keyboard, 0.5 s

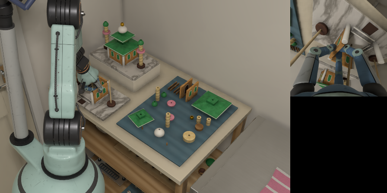R -216 1102 1258, 29 93 22, -73 7 68, 5, tips 0 -15 147, 6 5 146, -7 5 146. Base. Camera 1180, 0 67 74, 100 0 0

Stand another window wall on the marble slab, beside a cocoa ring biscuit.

> r1 w1 z5 thumb 0 -9 3 index 7 5 3 middle -7 4 2
